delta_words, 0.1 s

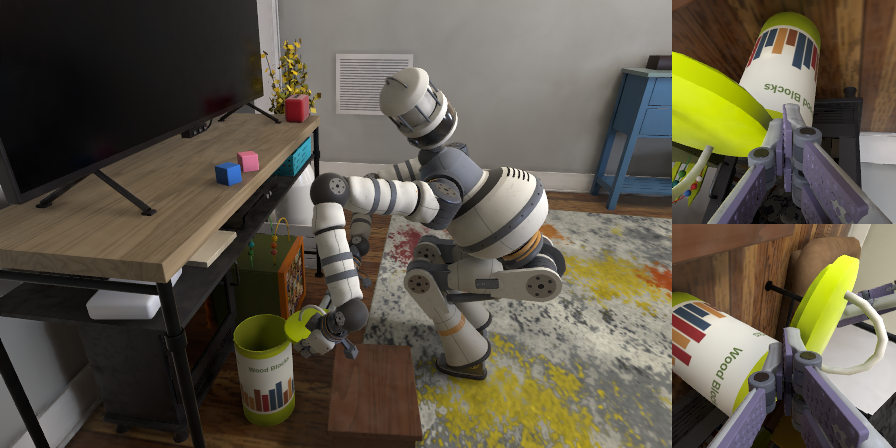R -26 724 956, -43 45 -78, 9 -84 -53, 0. L -81 713 782, -49 77 42, -46 18 -87, 0. Camera 1046, 0 43 90, 100 0 0

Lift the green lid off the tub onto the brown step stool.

R right 36 down 11 near 11 ccw 5 L right 52 down 12 near 8 tipaway 1 ccw 4 open 1
